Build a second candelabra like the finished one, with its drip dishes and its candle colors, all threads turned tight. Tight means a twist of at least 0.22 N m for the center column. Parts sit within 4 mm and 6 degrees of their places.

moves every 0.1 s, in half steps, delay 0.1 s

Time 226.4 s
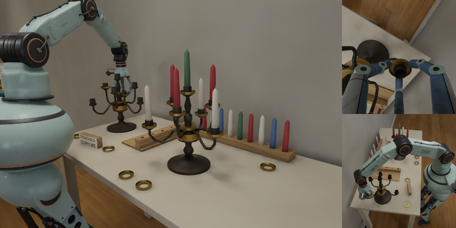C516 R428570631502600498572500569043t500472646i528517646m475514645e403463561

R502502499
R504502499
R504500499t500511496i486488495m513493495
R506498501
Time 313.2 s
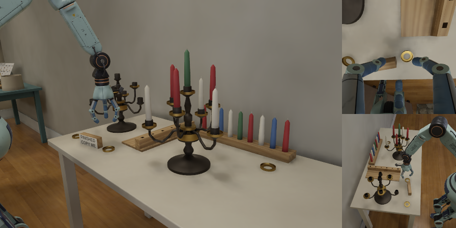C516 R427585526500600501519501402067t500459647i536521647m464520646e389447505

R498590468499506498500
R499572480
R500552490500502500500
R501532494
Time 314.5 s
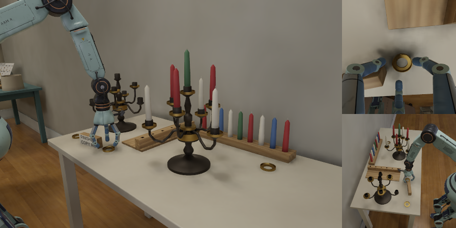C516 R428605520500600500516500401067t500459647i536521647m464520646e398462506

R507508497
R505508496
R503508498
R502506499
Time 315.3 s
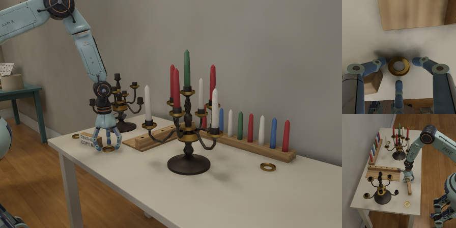C516 R429609519500600500516500401067t500459647i536521647m464520646e400465506

R500508500
R500508500
R501506502
R500506500
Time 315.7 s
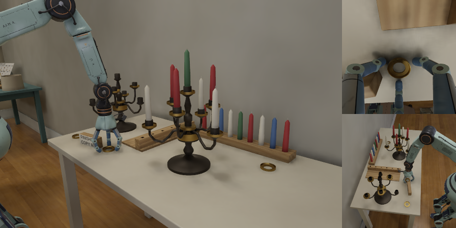C516 R429610519500600500516500401066t500459647i536521646m464520646e401466506

R500500500
hold
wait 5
R499502498
R499502498499500498500
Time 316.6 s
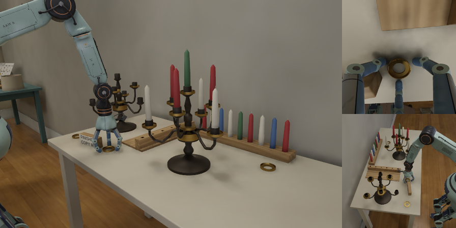C516 R429610519500600500516500401067t500459647i536521646m464520646e401466506

hold
hold
R500502500m499501501
Rt500505500i496498500m504498501
hold
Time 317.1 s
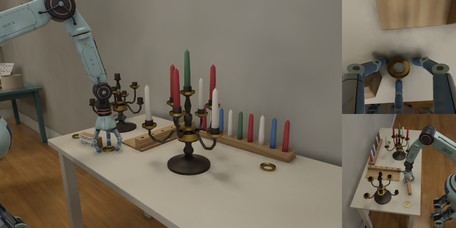C516 R429610519501600500516500401066t500459647i536520646m465520646e401466506

Rt500505500i496498500
Rt500505500i496498500m505498500
Rt500505500i496498500m505498500
R501502502t500505500i496498500m505497500
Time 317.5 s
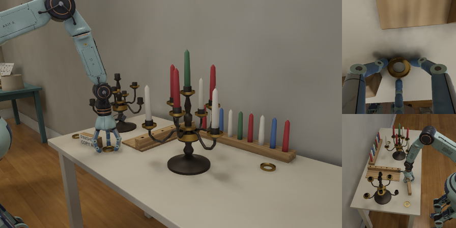C516 R429610518500600499516499401059t500465647i532518647m466519647e401466506

Rt500505500i496498500m505497500
Rt500505500i496498500m505497500
Rt500501500i499500500m505497500
R501502502t500502499i498498499m503498499
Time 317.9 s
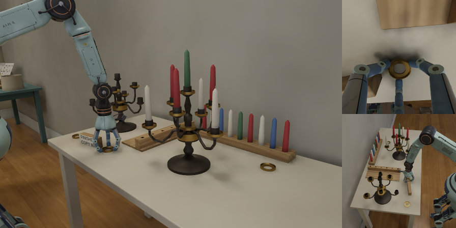C516 R429610519500600500516500401048t500470646i528516647m470517647e400466506

Rt500505498i493496498m507496498
Rt500508498i491494497m509495497
Rt500507498
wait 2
R500498500
R500494500501502502500
R500488500
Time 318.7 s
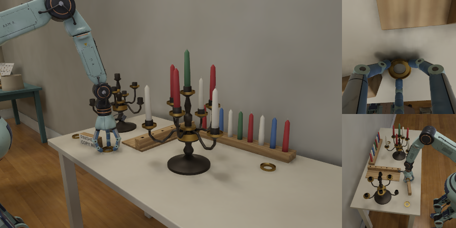C516 R429610519500600500515500401048t500471646i528516646m470517646e400466506

R500484500
R500484500
R500484500
hold
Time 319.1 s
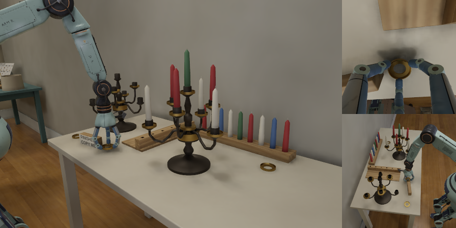C516 R429606519500600500515500401048t500471646i528516646m470517646e399463505

R500496500
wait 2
R500494500
R498486501
R496474508500498500500
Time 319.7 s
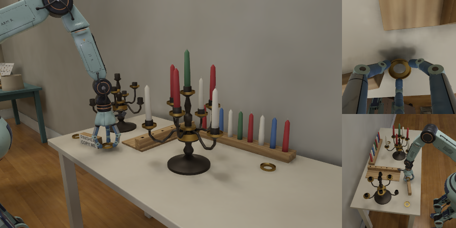C516 R429605519500600500515500401048t500471646i528516646m470517646e398461505

R492464516500496500500
R487454526500494500500
R482446535500494500500
R477442544500492500500
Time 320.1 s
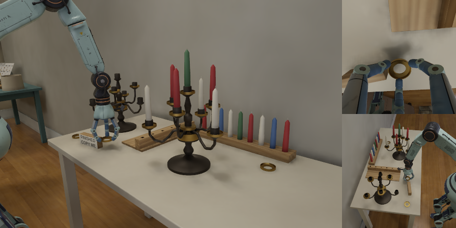C516 R427596523500600500518500402048t500471646i528516646m471517646e393454507

R473442550502492499500
R472444551502492499500
R474444551502490499500
R474442551500490500500
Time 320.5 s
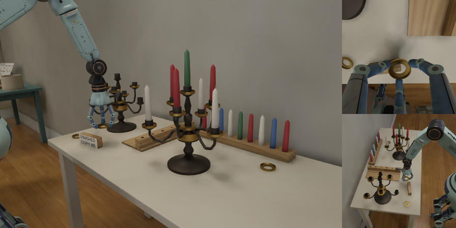C516 R421584534501600501525501403048t500471646i528516646m471517646e383445509

R474442551500492500500
R474444551502492499500
R474444551502490499500
R472444551500490500500
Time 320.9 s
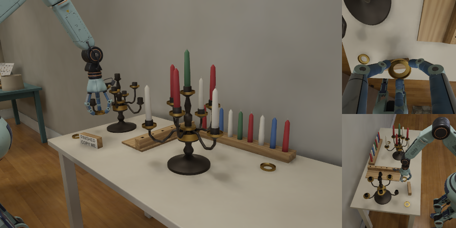C516 R415571545502600502531501405048t500471646i528516646m471517646e374437510

R473446552501490502500i491495497m507494498
R472454555503490500500
R471460559502492499500
R467472562502492499500
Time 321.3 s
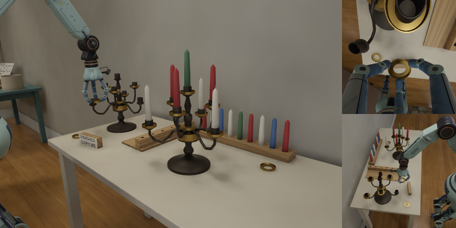C516 R409560557503600503538502408048t500471647i528516646m470517646e366434512

R467482565502490499500
R466490566500490500500
R467498565500492500500
R471508554502494499500
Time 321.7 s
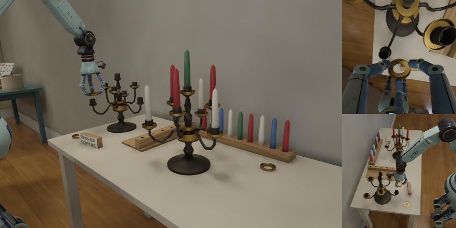C516 R401556571503600503545501410048t500470647i527516646m470517646e362435518

R478514540502494499500
R486520524
R494522512m509496498
R498518504
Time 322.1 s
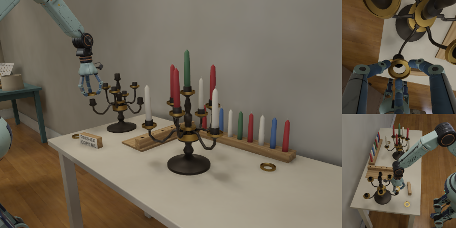C516 R397560579504600504547501412048t500470647i527516646m470517646e362439522

R500512500
R499506498
hold
hold
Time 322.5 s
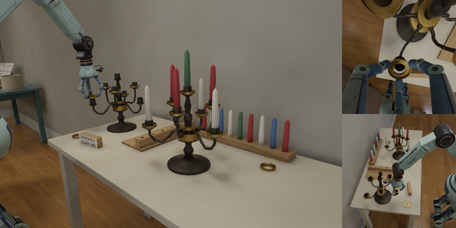C516 R397562579504600504547501412048t500471647i528516646m470517647e362440523

hold
R500502500
R502506499498500501500
R502510499497500502500
R502510499
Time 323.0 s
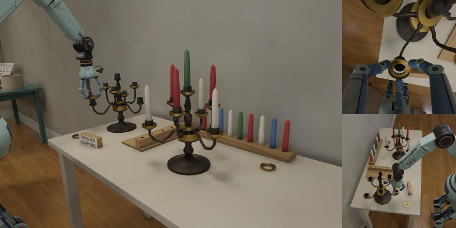C516 R397563579503600503547501412048t500471647i528516646m470517647e363441524

R500508500
R500506500
R500508500
R501510502
